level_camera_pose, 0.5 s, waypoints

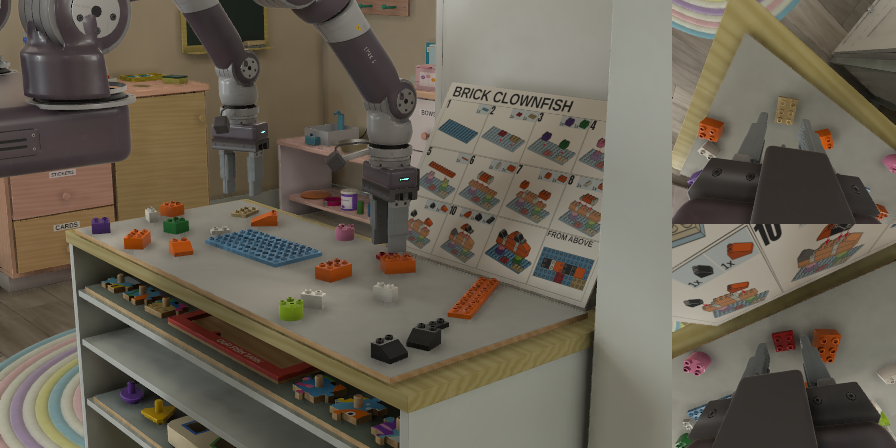R 79 432 1551, -1 100 0, 42 0 -91, 45. L -178 411 1854, 0 100 0, 89 0 -45, 45. Base. Camera 472, 0 25 97, 100 1 0
R520608638499600500542500409045 L455603713500600500589500455045 B500500500

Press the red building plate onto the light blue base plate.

R520611638499600500542500409045
